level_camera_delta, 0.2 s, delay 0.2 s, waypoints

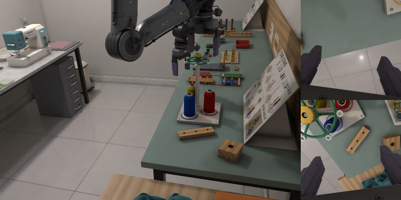R 183 344 1034, 0 100 0, 80 0 -60, 94. L 128 550 1357, 0 100 -1, -67 -1 -74, 94. Base. Camera 688, -3 47 88, 100 7 0

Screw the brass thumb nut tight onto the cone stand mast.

R505532415500500500500 L500500500500500499500 B500500500
